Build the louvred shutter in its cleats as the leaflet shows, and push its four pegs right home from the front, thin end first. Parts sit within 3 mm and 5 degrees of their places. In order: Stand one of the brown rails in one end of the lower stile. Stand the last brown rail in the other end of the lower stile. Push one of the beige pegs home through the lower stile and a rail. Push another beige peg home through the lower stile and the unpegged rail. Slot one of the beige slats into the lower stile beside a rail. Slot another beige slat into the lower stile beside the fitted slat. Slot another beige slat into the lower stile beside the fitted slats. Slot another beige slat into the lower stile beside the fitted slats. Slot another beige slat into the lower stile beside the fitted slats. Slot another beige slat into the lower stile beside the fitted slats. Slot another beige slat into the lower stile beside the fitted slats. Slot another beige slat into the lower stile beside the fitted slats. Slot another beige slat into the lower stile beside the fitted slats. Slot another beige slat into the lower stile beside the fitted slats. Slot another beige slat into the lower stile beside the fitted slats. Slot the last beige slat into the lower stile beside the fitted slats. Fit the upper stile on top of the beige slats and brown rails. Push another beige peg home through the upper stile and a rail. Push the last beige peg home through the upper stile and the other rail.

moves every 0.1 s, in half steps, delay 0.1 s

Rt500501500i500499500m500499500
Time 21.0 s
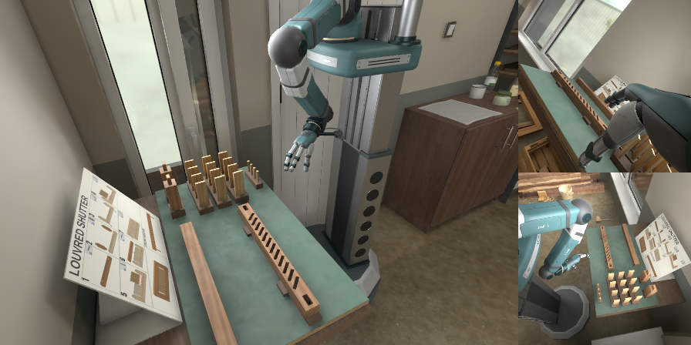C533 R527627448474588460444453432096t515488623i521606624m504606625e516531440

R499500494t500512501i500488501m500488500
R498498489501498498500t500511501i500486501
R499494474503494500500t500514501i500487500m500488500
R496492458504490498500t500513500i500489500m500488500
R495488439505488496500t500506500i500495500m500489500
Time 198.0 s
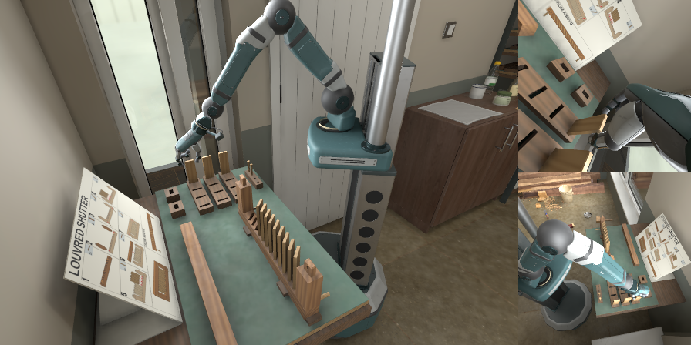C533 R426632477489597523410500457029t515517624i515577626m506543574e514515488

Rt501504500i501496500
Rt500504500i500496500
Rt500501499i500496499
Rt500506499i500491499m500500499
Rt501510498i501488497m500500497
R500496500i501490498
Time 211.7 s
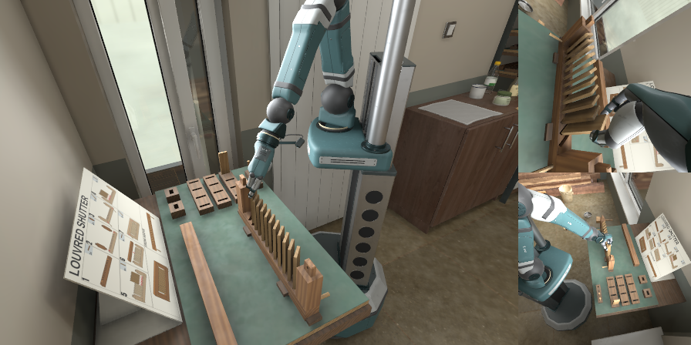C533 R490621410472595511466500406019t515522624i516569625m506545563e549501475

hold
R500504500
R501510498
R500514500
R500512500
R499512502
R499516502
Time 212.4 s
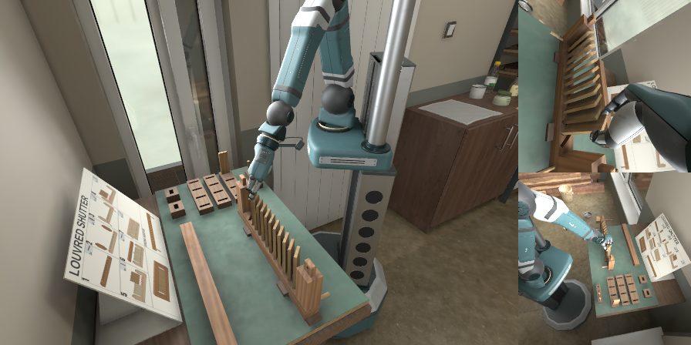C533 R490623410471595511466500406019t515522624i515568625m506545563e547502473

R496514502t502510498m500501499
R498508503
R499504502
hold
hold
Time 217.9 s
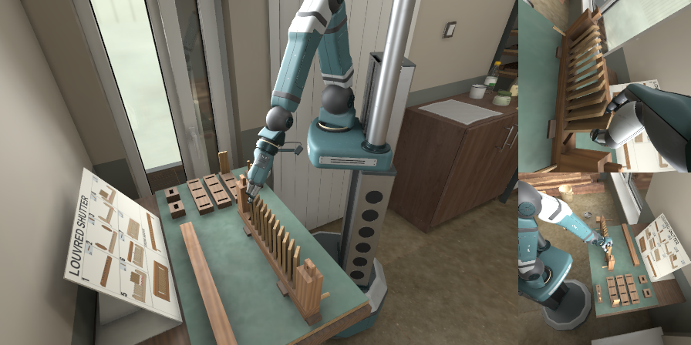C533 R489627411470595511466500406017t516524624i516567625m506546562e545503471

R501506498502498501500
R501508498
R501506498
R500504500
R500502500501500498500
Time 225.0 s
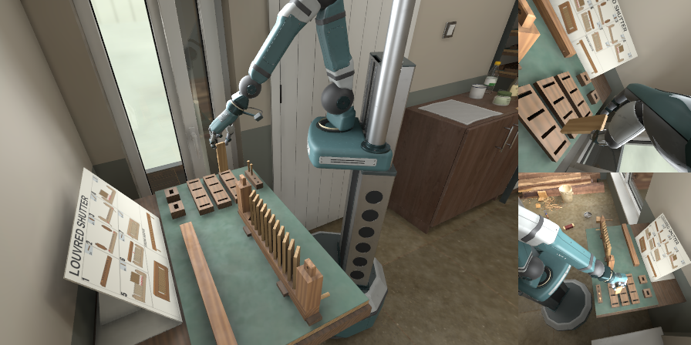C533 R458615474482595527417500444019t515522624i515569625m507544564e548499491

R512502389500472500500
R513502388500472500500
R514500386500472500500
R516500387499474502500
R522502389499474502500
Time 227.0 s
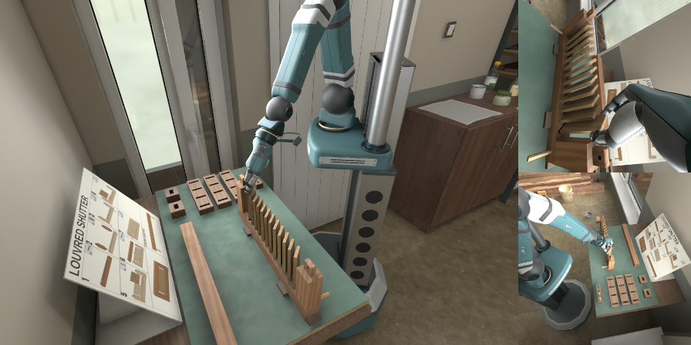C533 R487621416467594512465500406019t515522624i515569625m507545563e549501477

hold
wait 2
Rt502510498
hold
hold
R500504500
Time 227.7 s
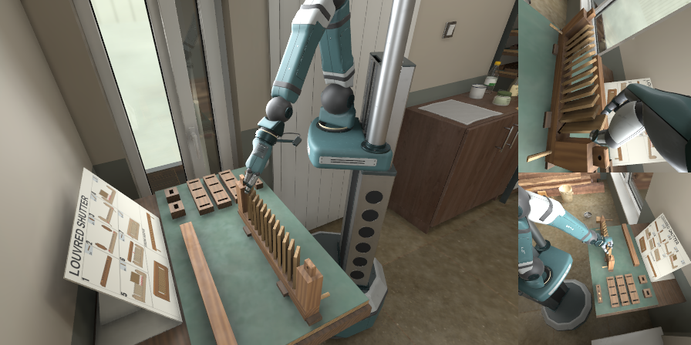C533 R487621416467594512465500406019t516523624i515569625m507545563e549501477

R502510501
R502514501
R500512500
R497514500501500498500
R496514502
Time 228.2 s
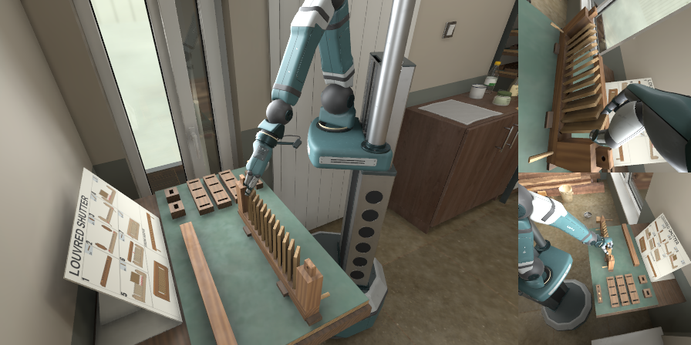C533 R487623416467594512465499406019t516523624i515569625m507545563e548501475

R496512502
R497508500500500500500
R497504500
hold
hold
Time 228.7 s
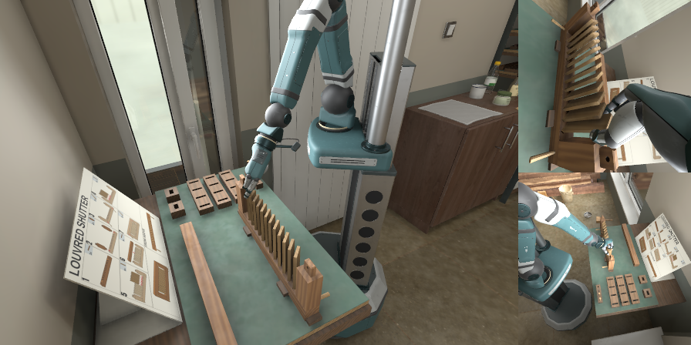C533 R486625416468594512465500406019t516523624i515569625m507545563e546502474

R500494500
R500482500t500509498
R502466501
R502452501
R500440500
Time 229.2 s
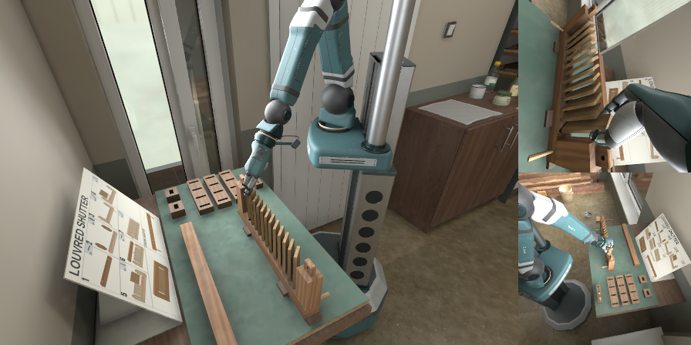C533 R486622416468594512465500406019t516523624i515569625m507545563e548501476

R500436500
R499434502
R499434502
R500440500
R498446499
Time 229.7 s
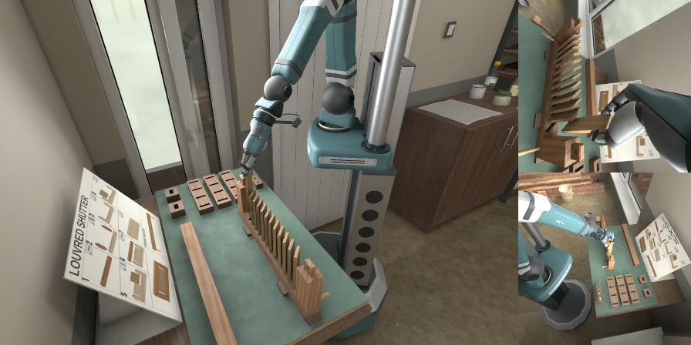C533 R486605416468594512465500406019t516523624i515569625m507545563e558498486

R499460502
R499476502
R500490500
hold
hold
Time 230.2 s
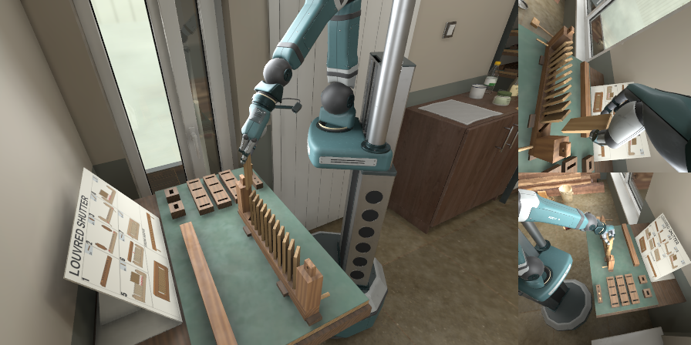C533 R486595416468594512465500406019t516523624i515569625m507545563e563497491

hold
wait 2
Rt499509498
hold
hold
R500506500
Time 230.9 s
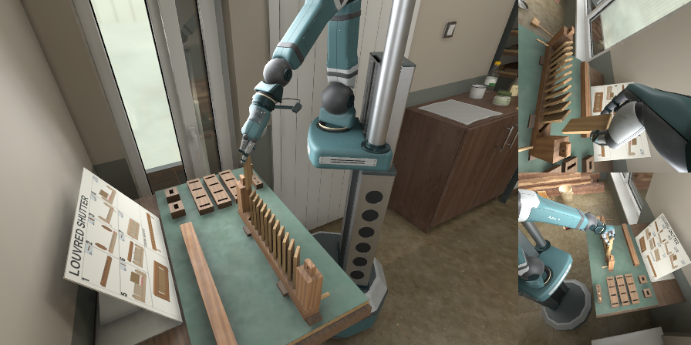C533 R486596416468594512465500406019t515523624i515569625m507545563e563497491

R500516500500498503500
R500532503
R502548501499498502500
R500560500499500502500
R500570500
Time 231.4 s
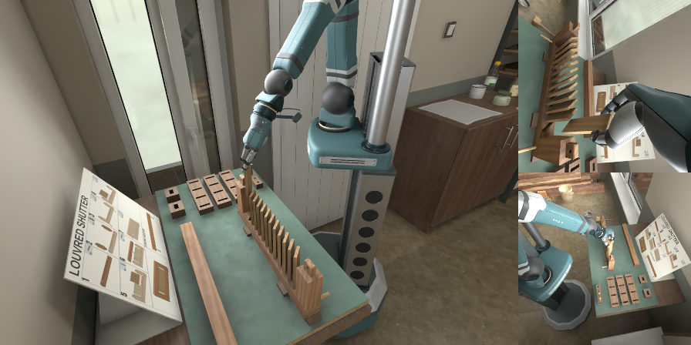C533 R486604416466593512466500406019t514523624i515569625m507545563e560498488

R500570500
R500562500
R500548500
R502536501
R502526501
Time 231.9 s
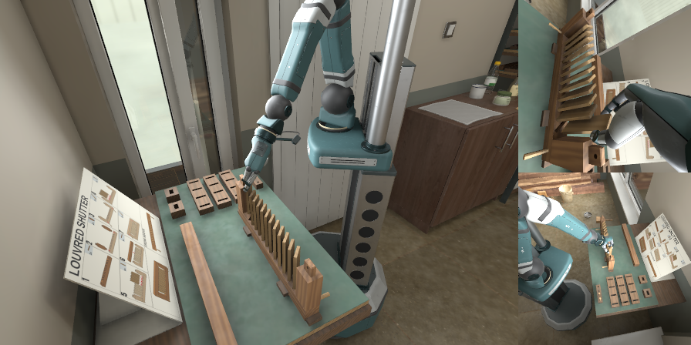C533 R486620416466593512466500406019t514523624i515569625m507545563e550501478

R500518500
R500510500
Rt502510498
hold
hold
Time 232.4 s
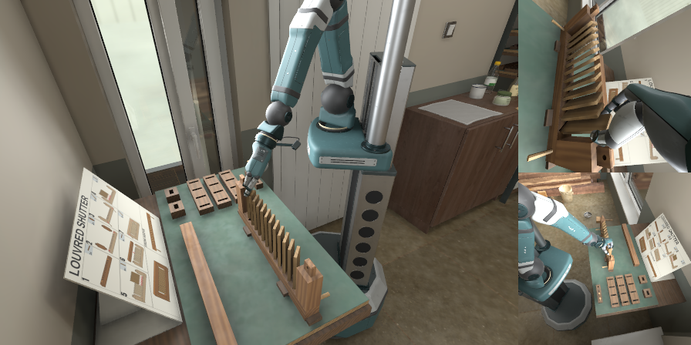C533 R486624417466593512466499406019t515523624i515569625m507545563e547502475

hold
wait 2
R500502497
R499506494
R498510496
R498512499
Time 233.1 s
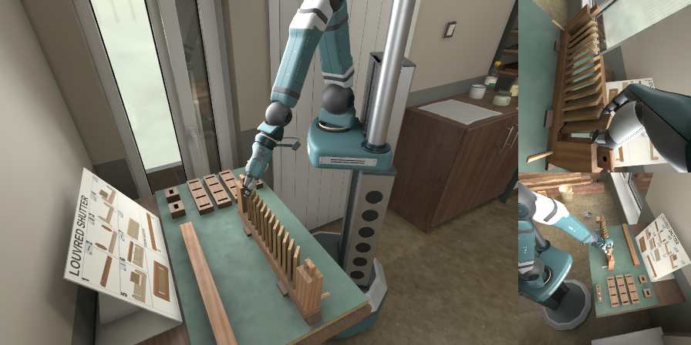C533 R486624416466593512466499406019t516523624i515569625m507545563e546502474

R500510500
R500506500
hold
hold
hold
R502502501499500502500
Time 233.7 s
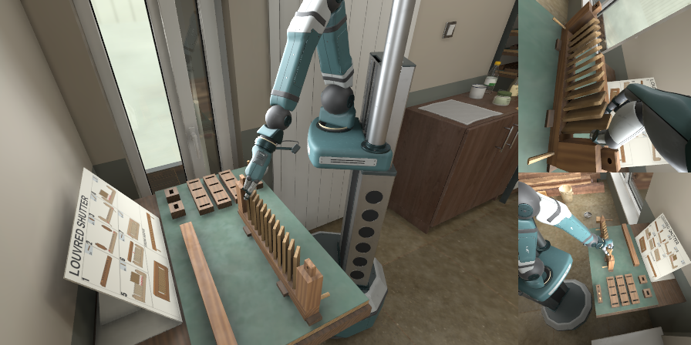C533 R486626416466593512466499406019t515523624i515569625m507545563e545503473

R502504501
R502506501499500502500
R502508501
R502506501499500502500
R502504501
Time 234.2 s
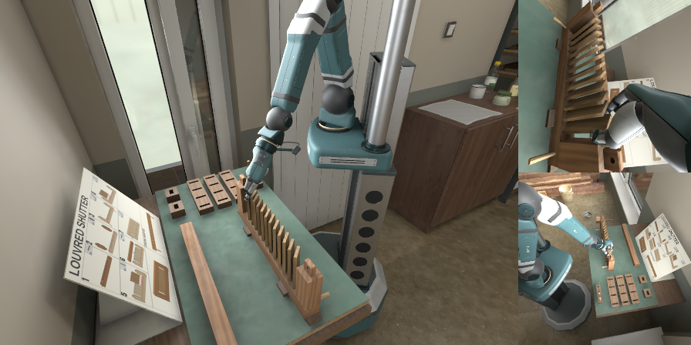C533 R486628416465593511466498406019t515523624i515569625m507545563e544503472

R502502501499500502500
hold
R500502500
hold
Rt500507499i500493499
Rt500502500i500498500
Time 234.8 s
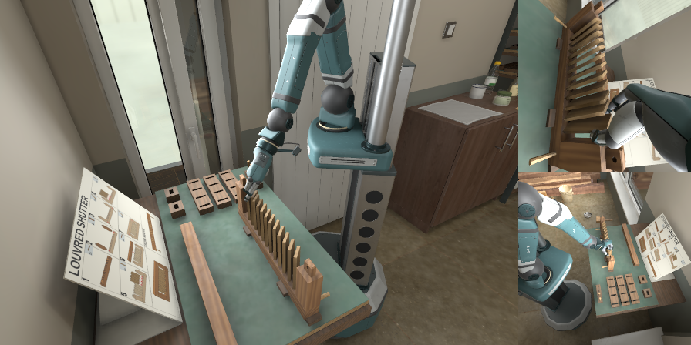C533 R486628416464593510466497406019t515523624i515569625m507545563e544503472

Rt500499500i500501500
Rt501497500i501503500
Rt501495500i501505500
Rt500494500i500507500m500499505
Rt500497500i500505500m500498507
Rm500498508
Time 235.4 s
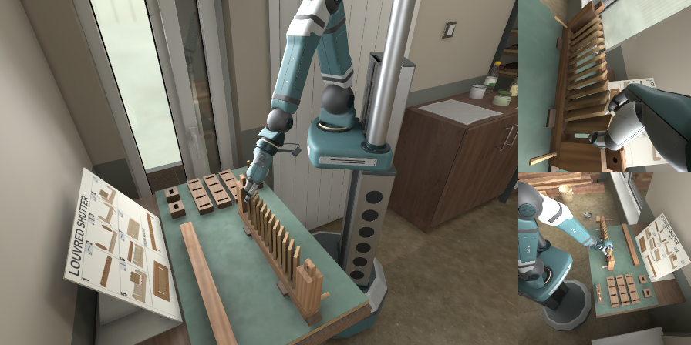C533 R486628416464593510466497406027t515518624i516575626m507544564e544504471

Rm500500506
R500494500m500501504
R500486500
R502474501
R500460500m500500501
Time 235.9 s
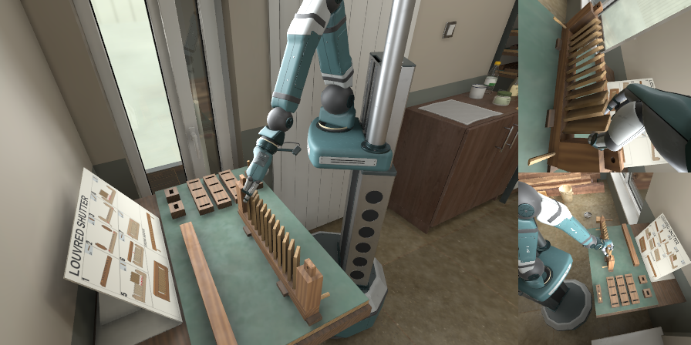C533 R486627416464593510466497406029t515516624i516577626m507544573e545503472

R500448500
R500442500
R500446500
R499454502
R499468502
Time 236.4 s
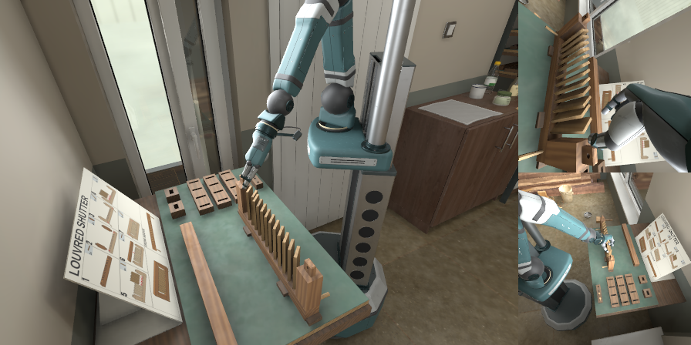C533 R486614416464593510467497406029t515516624i516577626m507543574e554499481

R500482500
R500492500
hold
hold
hold
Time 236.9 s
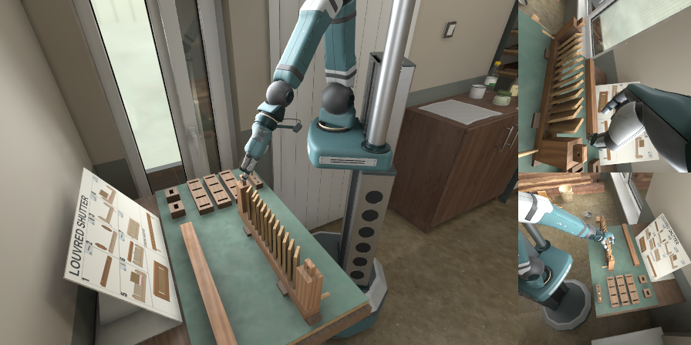C533 R486609416464593510466497406029t515516624i516577626m507543574e557498484

R503502492500500497500t500493500i500507500
R505504484501500496500
R510508470499500492500
R516514457498500489500
R521526451498500489500
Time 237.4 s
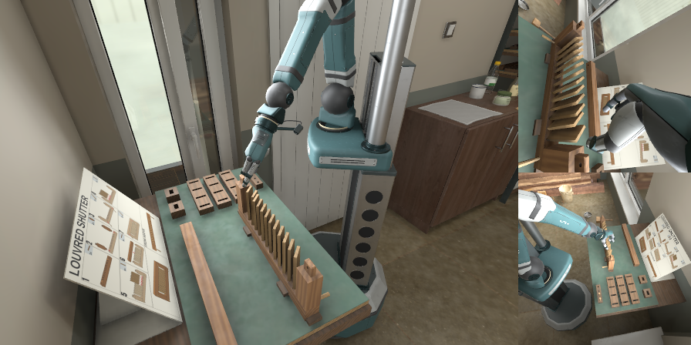C533 R488611412469594510466499406038t515510624i516584626m507543574e555499482

R520536450498500489500
R515542466499502492500
R508544486
R502538497
R498528499
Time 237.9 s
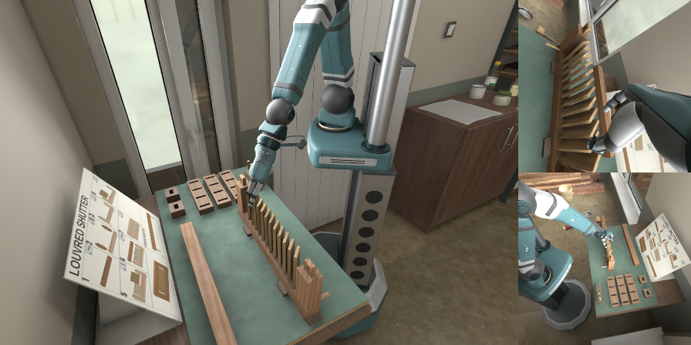C533 R491621403476597510465500406039t515510624i516584626m507543574e548502472

R494516501
R492506504500500503500
R492500504
R493498502
R496498502
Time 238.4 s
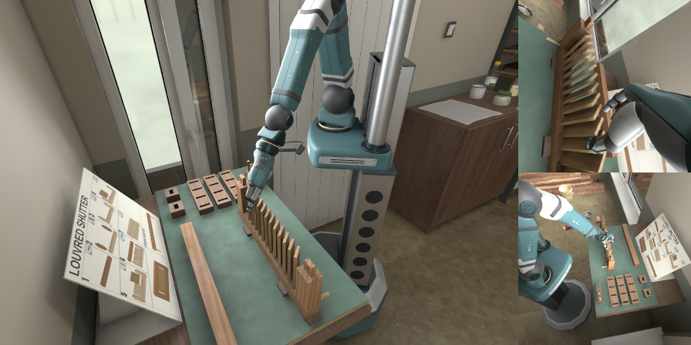C533 R490624404474596510465500406039t515510624i516584626m507543574e546504469

R499496502
R503490500
R506484499
R503474500
R502464501
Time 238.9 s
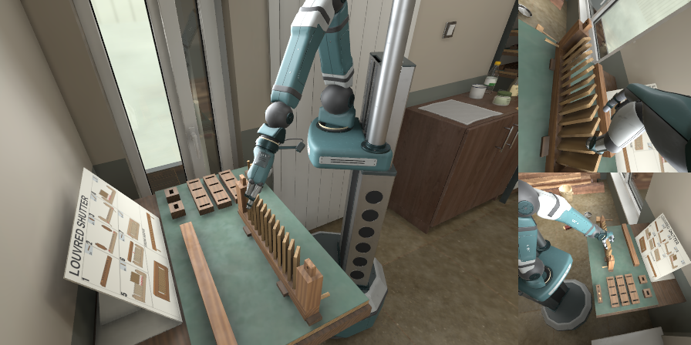C533 R490621404474596509466500406039t515510624i516584626m507543574e547503471

R500452500
R500450500
R500462500
R500476500
R500488500
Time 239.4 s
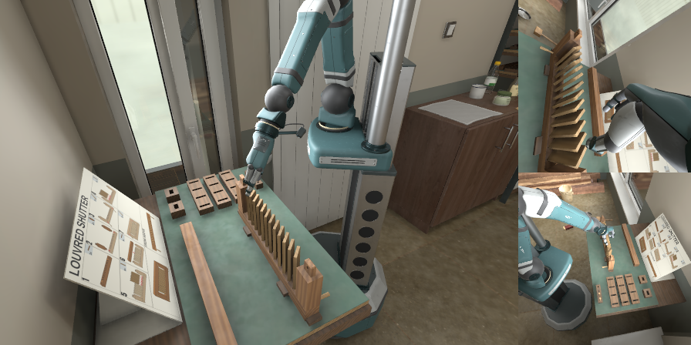C533 R490610404474596509466500406039t515510624i516584626m507543574e552500477

hold
hold
hold
B500500494
B499500483
B498500470
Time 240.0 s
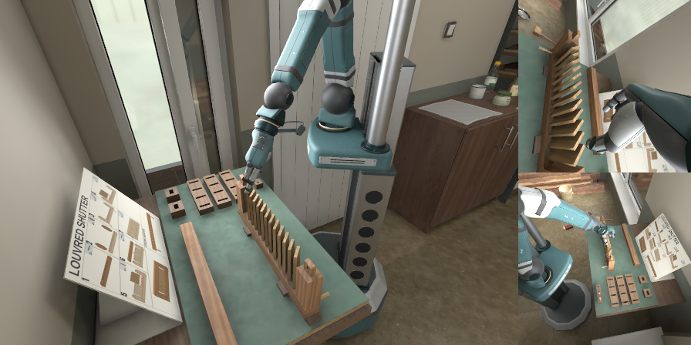C533 R489609405474596510464500407039t515510624i516584626m507543574e553500478

B498500458
R499500502 B498500448
B497500440
B497500433
B497500428
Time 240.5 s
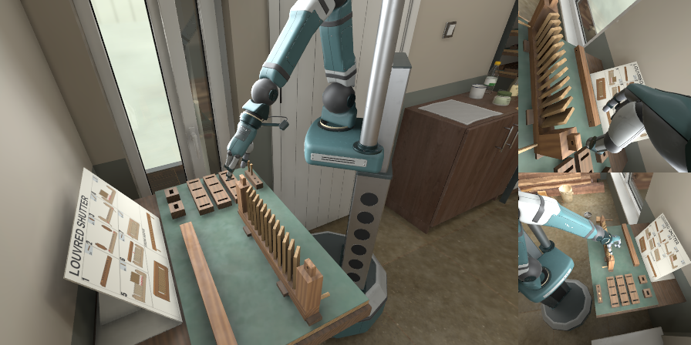C533 R476609423477596514448500415039t515510624i516584626m507544574e552500483

B497500424
R499500502 B496500423
B496500424
B497500427
B497500432
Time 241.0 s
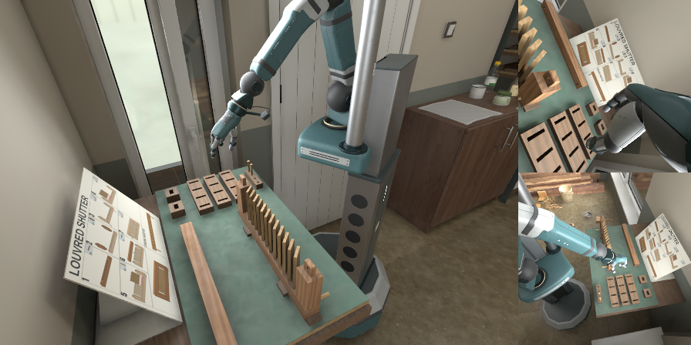C533 R463609455482596520426500433039t515510624i516584626m507543574e553500491

B497500440
B497500448
B498500458
R500500500 B499500469
B499500481
